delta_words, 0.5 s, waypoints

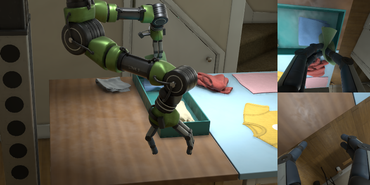R 123 666 1133, 27 96 5, 94 -25 -25, 90, tips 0 -54 146, 12 53 147, -12 53 146. L 108 643 1942, 8 99 9, -16 -7 98, 0, tips 0 8 145, 12 -8 147, -12 -8 146. Base. Camera 788, 1 39 92, 100 -4 0

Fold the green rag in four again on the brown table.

R right 0 open 1t500500500i500500500m500500500 L right 1 down 10 near 6 tipaway 1t500485494i500510496m500510496 B500500500
